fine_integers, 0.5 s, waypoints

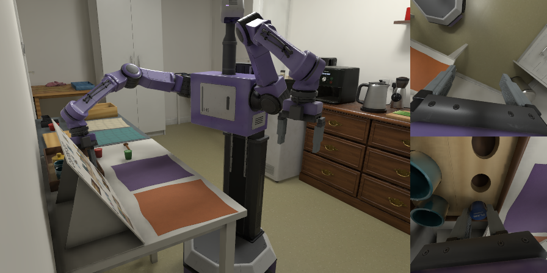R 644 -206 52, 1 29 -96, -100 5 0, 35. L 349 477 234, 0 0 -100, 0 100 0, 94. Base. Camera 1108 788 503, -72 -63 -31, -66 75 1
64435,-20621,5247,-20113,21041,3014,3462,34871,47709,23372,4,-31415,0,9400,0,0,0

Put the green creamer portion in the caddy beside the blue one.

64365,-20671,5095,-20066,21084,3009,4962,34868,47717,23360,4,-31416,-1,9400,-1,1,-2
